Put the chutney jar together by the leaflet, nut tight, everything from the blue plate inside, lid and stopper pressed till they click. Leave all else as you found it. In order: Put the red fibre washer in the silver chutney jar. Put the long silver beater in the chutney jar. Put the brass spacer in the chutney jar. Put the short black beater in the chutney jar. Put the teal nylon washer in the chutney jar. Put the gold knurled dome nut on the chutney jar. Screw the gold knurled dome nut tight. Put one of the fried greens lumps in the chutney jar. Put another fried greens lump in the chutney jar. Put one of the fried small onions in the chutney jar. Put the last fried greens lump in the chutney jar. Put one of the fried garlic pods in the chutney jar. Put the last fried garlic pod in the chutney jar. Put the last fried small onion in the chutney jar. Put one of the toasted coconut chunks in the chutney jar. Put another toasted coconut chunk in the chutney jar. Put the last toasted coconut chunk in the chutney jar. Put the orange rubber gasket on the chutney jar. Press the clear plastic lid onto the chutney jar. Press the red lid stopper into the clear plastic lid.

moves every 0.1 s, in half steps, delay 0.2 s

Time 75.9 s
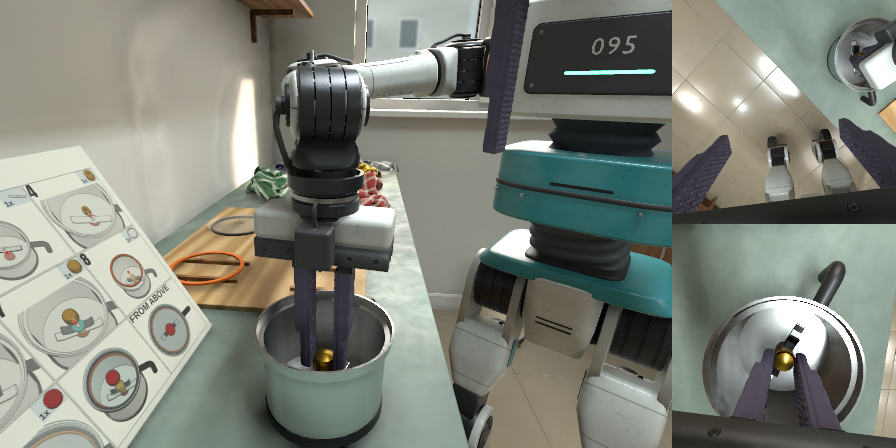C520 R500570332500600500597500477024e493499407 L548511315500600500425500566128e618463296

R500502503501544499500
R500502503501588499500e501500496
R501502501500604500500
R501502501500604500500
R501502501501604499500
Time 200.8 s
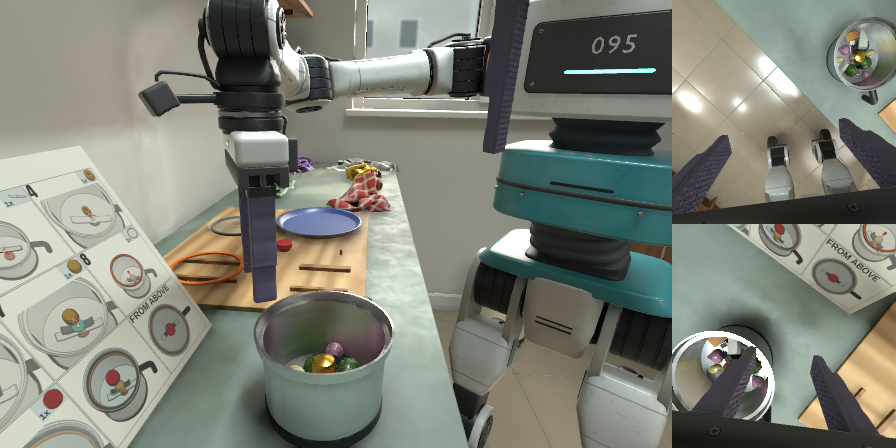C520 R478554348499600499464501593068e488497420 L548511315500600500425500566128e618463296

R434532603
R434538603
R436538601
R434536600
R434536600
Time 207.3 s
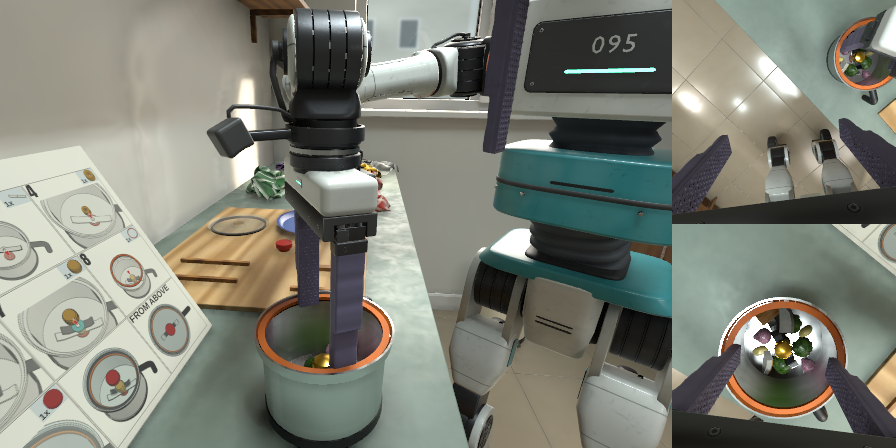C520 R499560332500600500464500593101e494500406 L548511315500600500425500566128e618463296

hold
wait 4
R499502501500500500490
R499502501500500500490
R500502500500500500490
hold
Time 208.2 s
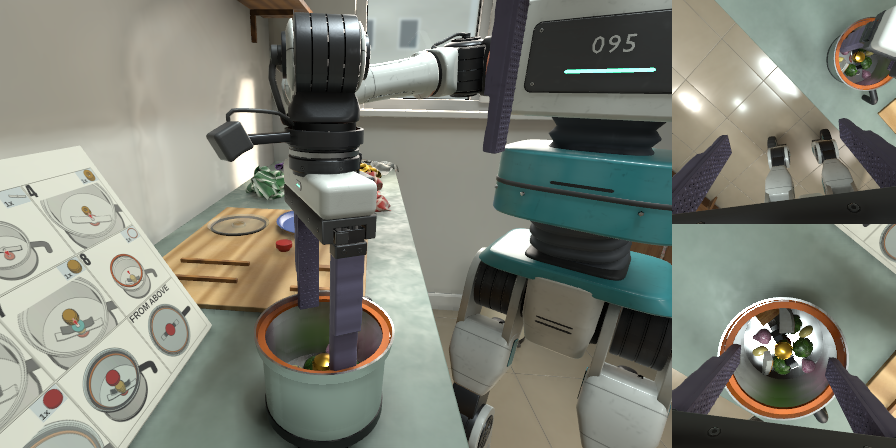C520 R499561332500600500464500593101e494501407 L548511315500600500425500566128e618463296

hold
hold
R499492501
R497480503
R494470516500500500497
R483466539
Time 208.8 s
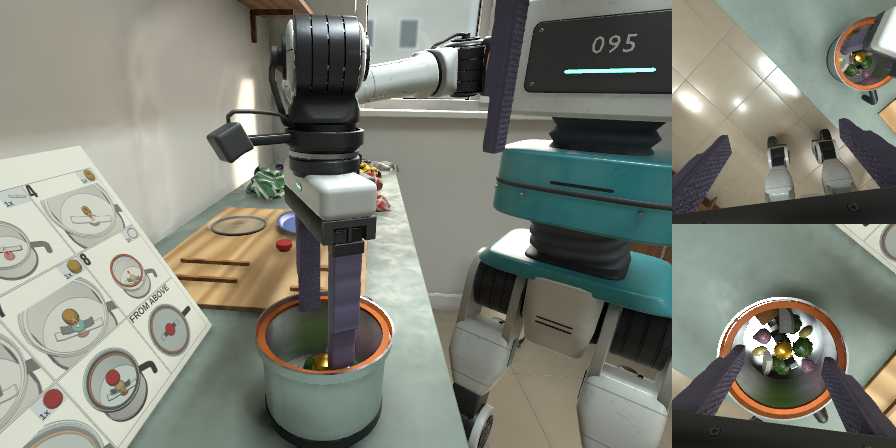C520 R499560332500600500464500593091e494500407 L548511315500600500425500566128e618463296

R471474566e473486562
R461490592501500499483e469492589
R454502608
R453508615
R453512615
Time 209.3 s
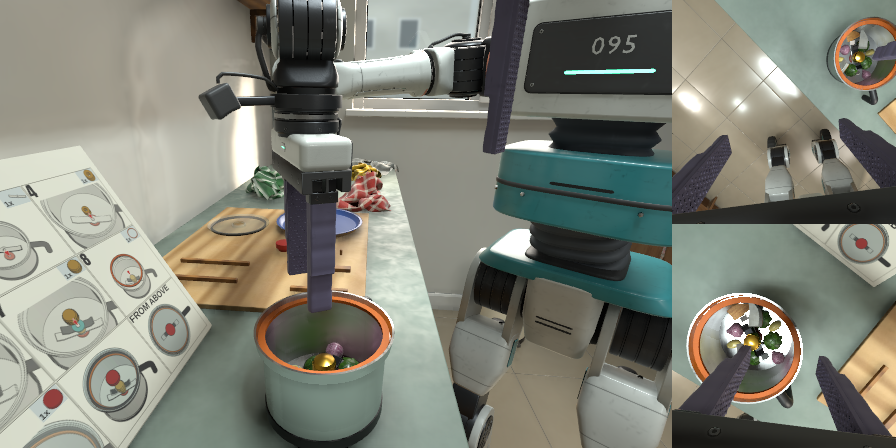C520 R493554346500600500464500593073e488498420 L548511315500600500425500566128e618463296

R452514614
R452518614
R452520614
R452520614
R453520612
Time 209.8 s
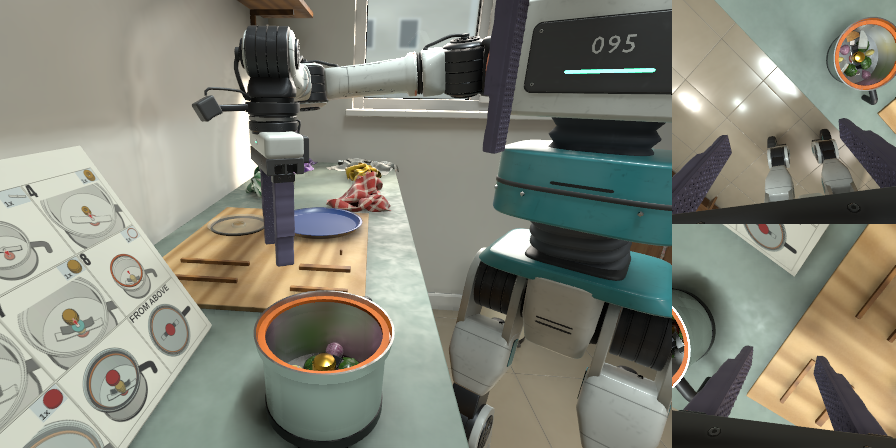C520 R480557377500600500464500593073e486498452 L548511315500600500425500566128e618463296

R453520612
R452520614
R452518614
R452518614
R450520612
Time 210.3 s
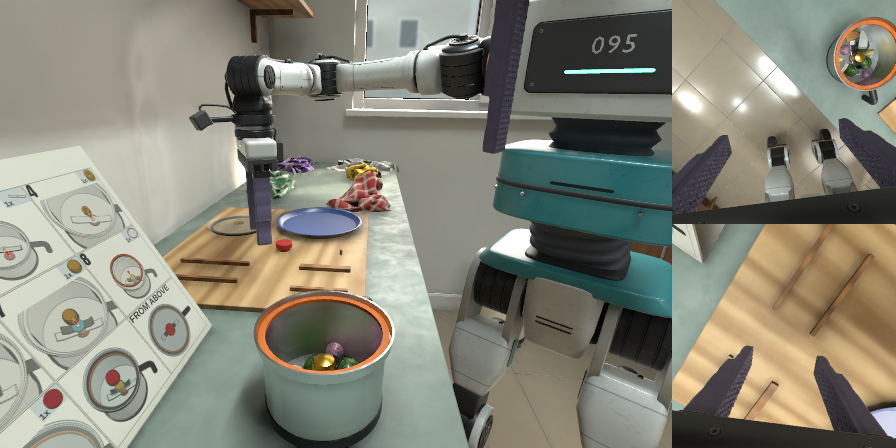C520 R466563409500600500464500593073e495493479 L548511315500600500425500566128e618463296

R452520614
R452520614
R450520612e525486529
R452520614e519492521
R452518614e512498514
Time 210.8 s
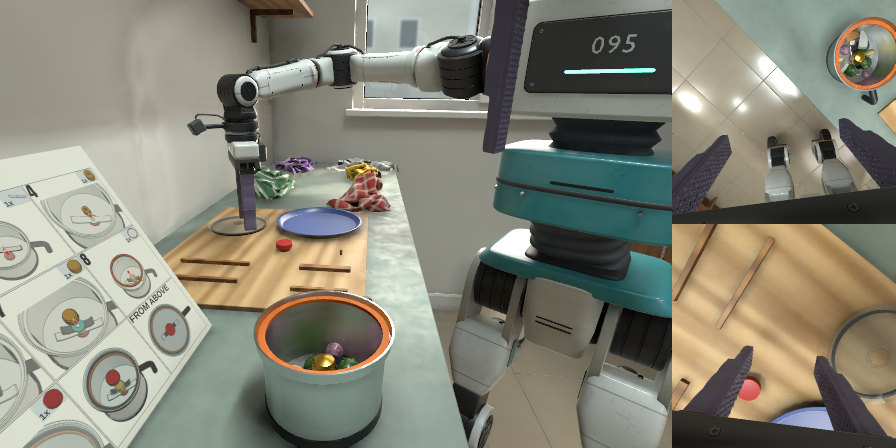C520 R453568440501600500464500593073e505486492 L548511315500600500425500566128e618463296

R453518609
R456518604
R464516586
R474510560
R486506533
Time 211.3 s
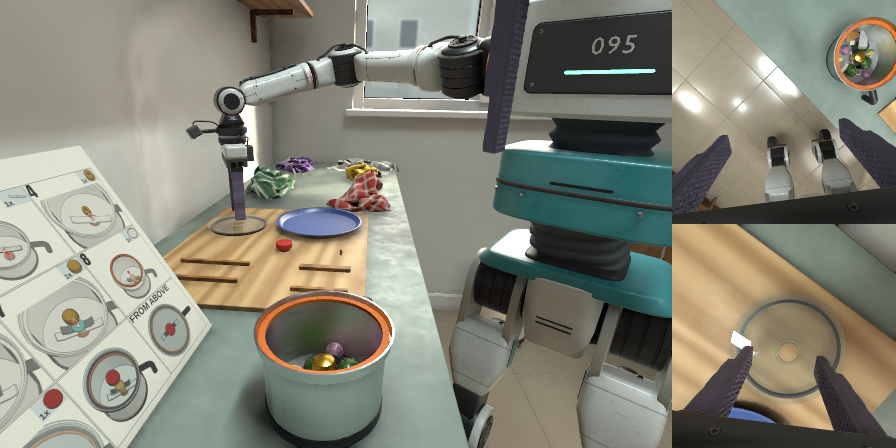C520 R440574471501600500464501593073e508485495 L548511315500600500425500566128e618463296

R495502512
hold
hold
R499502499
R499504499
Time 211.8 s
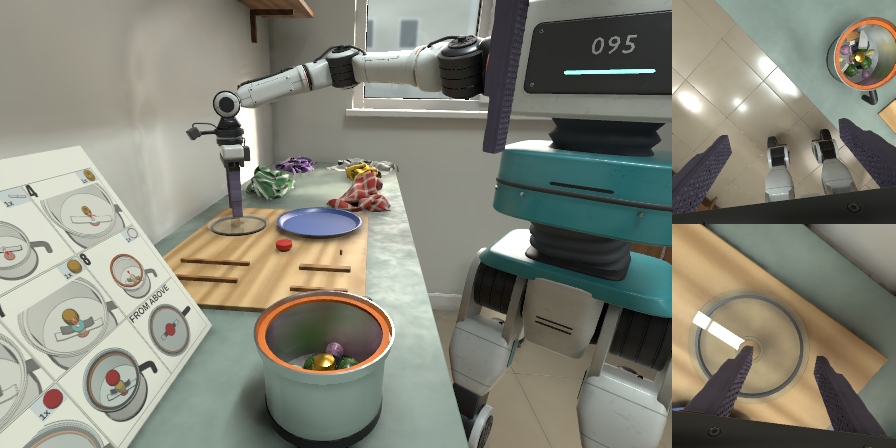C520 R436575480500600500464500593073e507486494 L548511315500600500425500566128e618463296

R501508499
R501510499
R501510499
R500510500
R500510500
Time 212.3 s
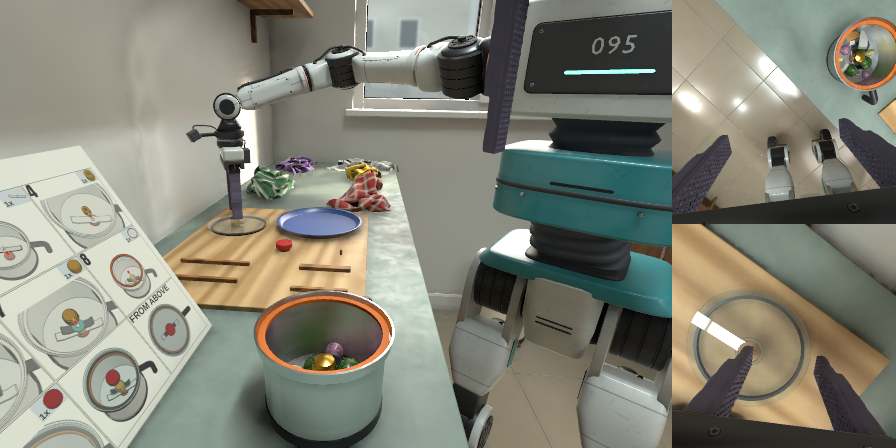C520 R436577479500600500464500593073e506486494 L548511315500600500425500566128e618463296

R500508500
R500508500
R501510501
R501510501
R500500500
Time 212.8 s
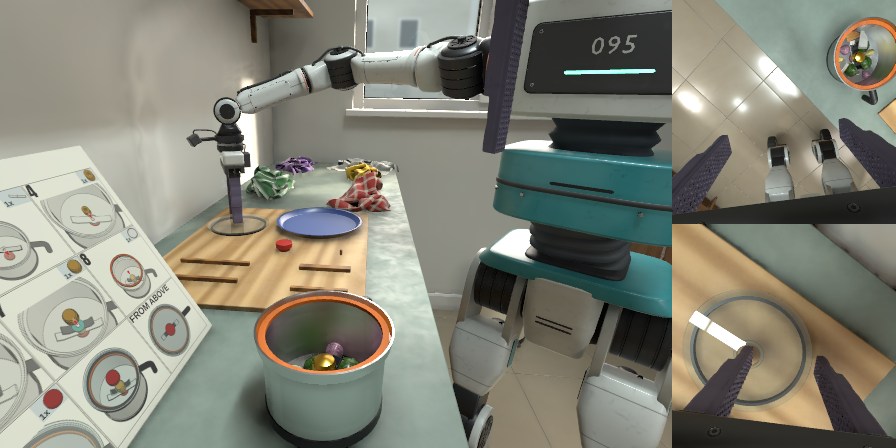C520 R436579479500600500464500593073e506486493 L548511315500600500425500566128e618463296

hold
hold
hold
hold
hold
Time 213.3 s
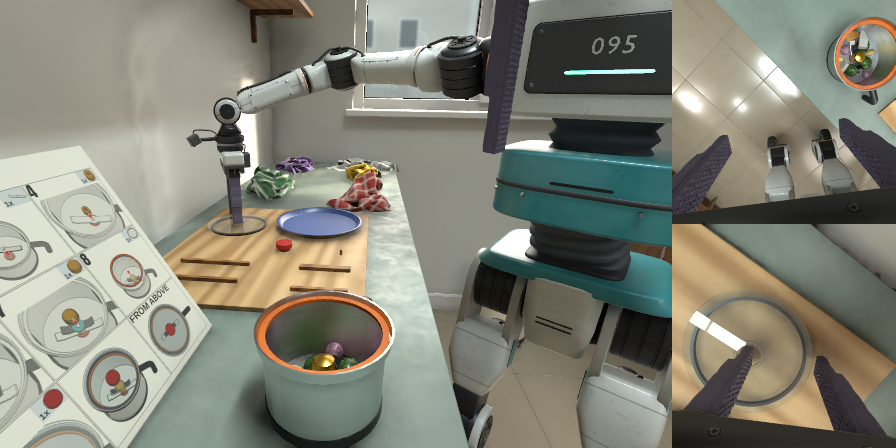C520 R436579479500600500464500593073e506486493 L548511315500600500425500566128e618463296

R501500501
R501498501
R500496503
hold
R501500501
R501504501
R501506501
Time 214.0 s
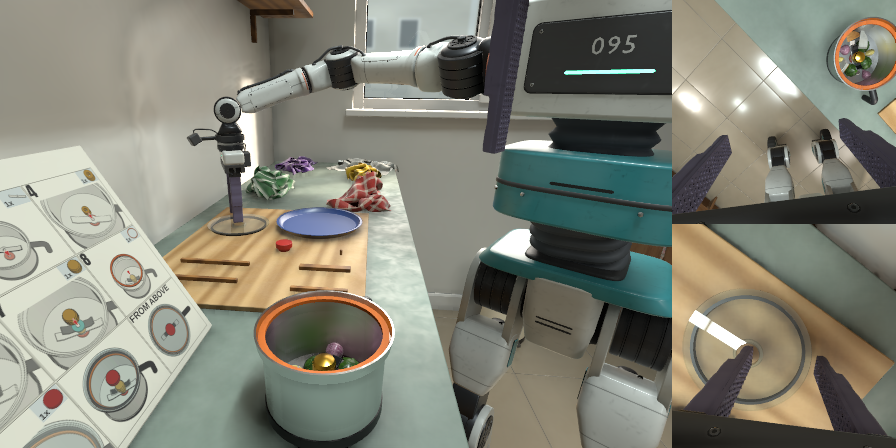C520 R437578480500600500464500593073e506486493 L548511315500600500425500566128e618463296

R500508500499500501500
R500510500
R500500500
hold
hold
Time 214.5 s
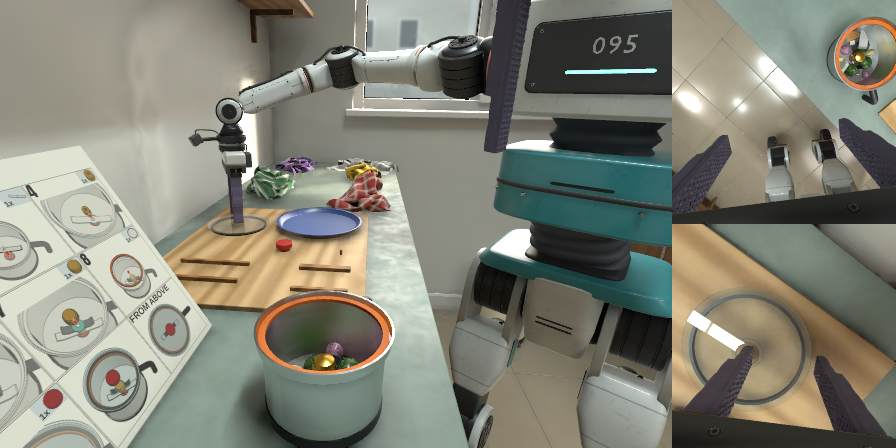C520 R437579480500600499464501593073e506486494 L548511315500600500425500566128e618463296

hold
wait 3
R499498499
R499496499501500499500
hold
R500500497
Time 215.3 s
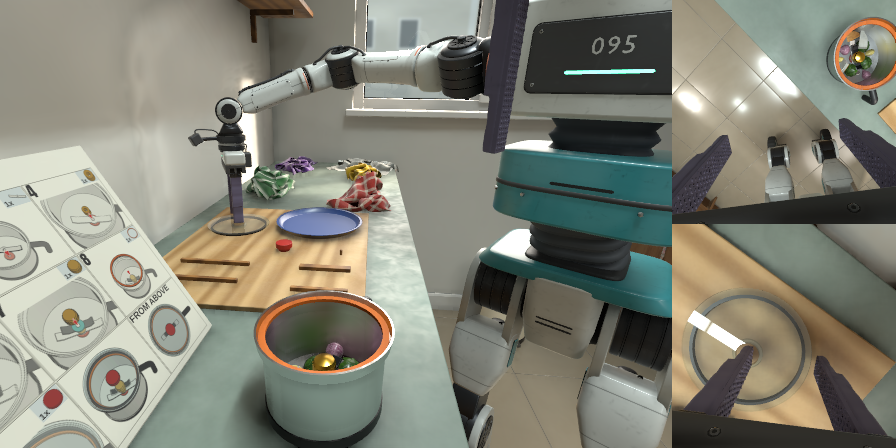C520 R437579480500600500464500593073e506486494 L548511315500600500425500566128e618463296

R499502499
R500506500
R501508501
R500510500
R500512500
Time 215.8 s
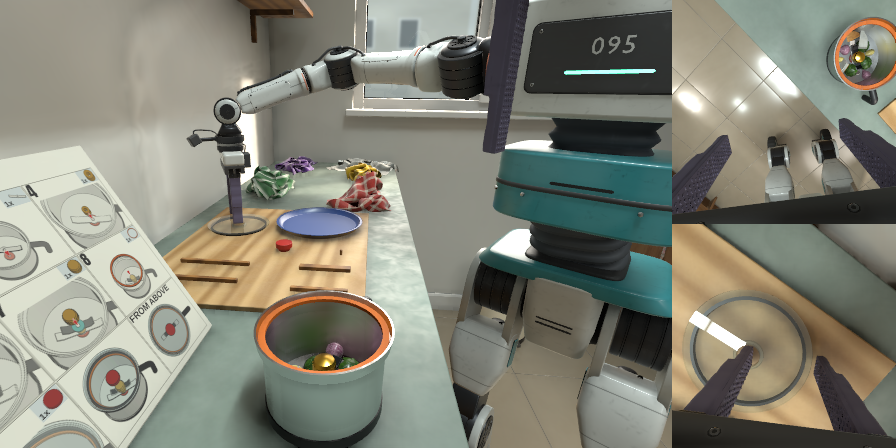C520 R436579479500600500464500593073e506486493 L548511315500600500425500566128e618463296

R500500500
hold
hold
hold
hold
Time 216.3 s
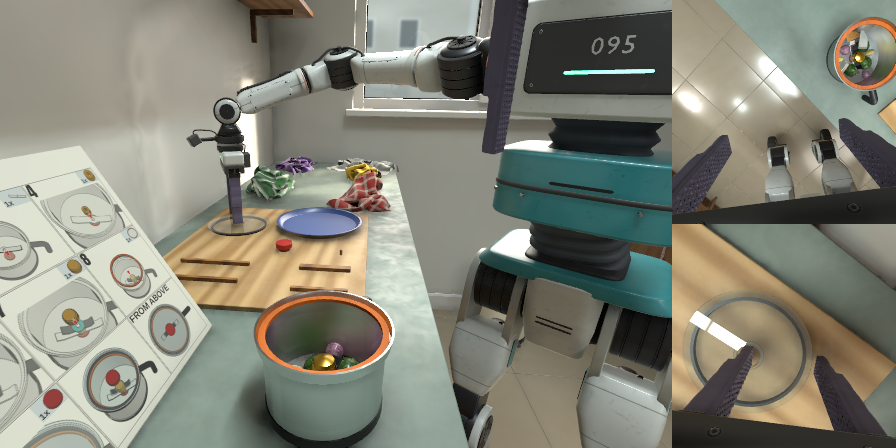C520 R436579479500600500464500593073e506486493 L548511315500600500425500566128e618463296

hold
R501494501
R501486501
R500482500
R499484499500500503500
hold
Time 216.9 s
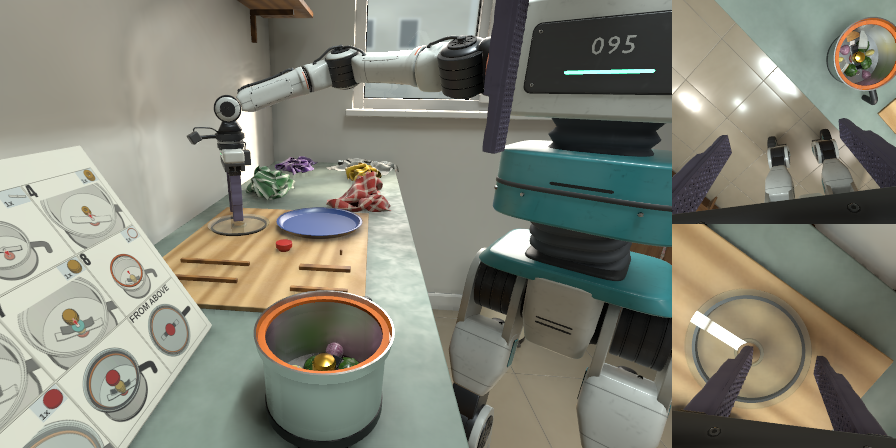C520 R437577479500600500464500593073e506486494 L548511315500600500425500566128e618463296

R500498500500500500500
hold
hold
hold
R500504500
R501508501
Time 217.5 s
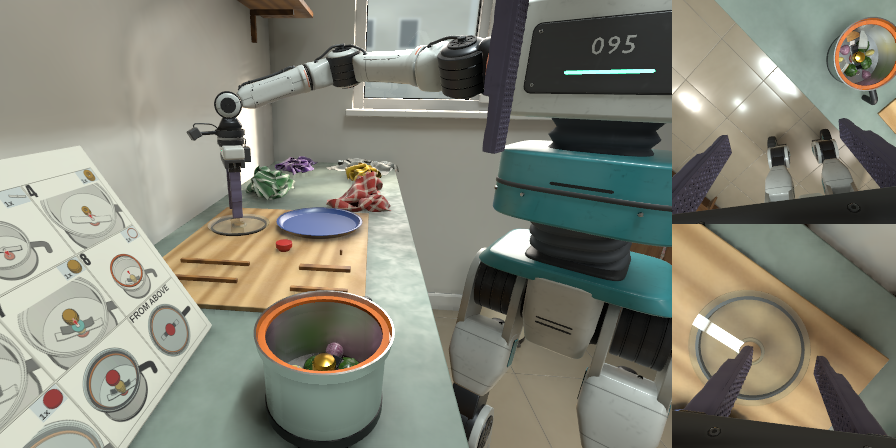C520 R437575479499600500464499593073e507485495 L548511315500600500425500566128e618463296

R501510501499500499500
R500508500
R500508500
R500510500
R500510500
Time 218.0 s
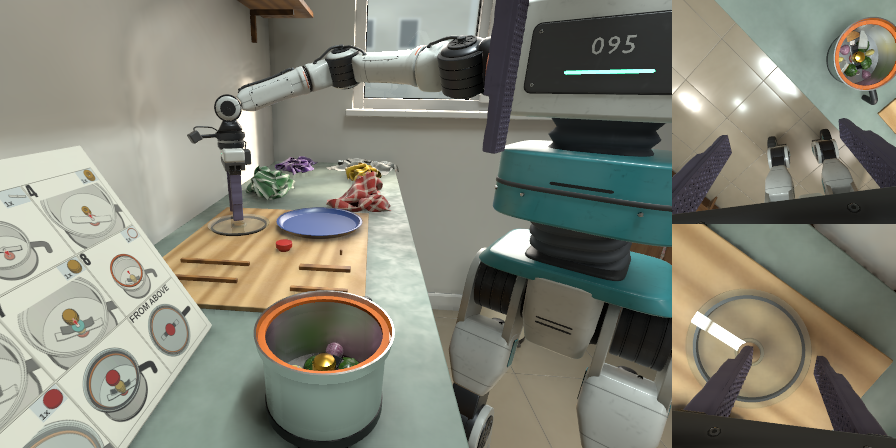C520 R437577479500600500464500593073e507486494 L548511315500600500425500566128e618463296

R500508500
R500508500
R500510500
R500500500
hold
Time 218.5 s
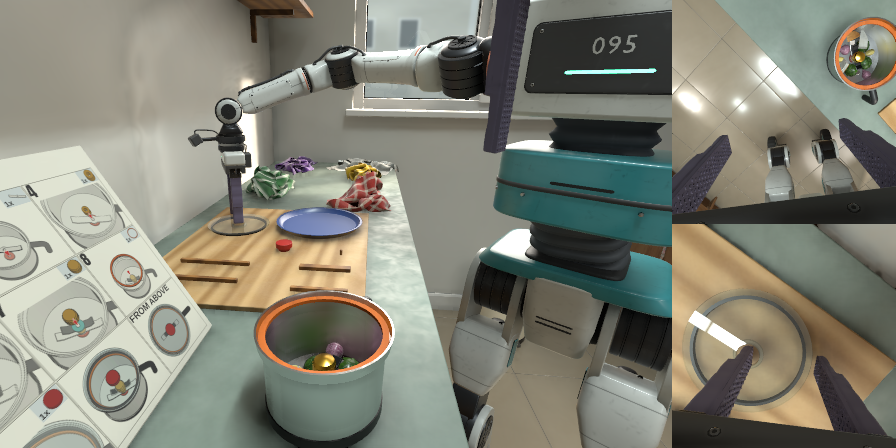C520 R437579479500600499464501593072e506486494 L548511315500600500425500566128e618463296

hold
hold
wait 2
R500494500
R500486500
R500482500501500499500
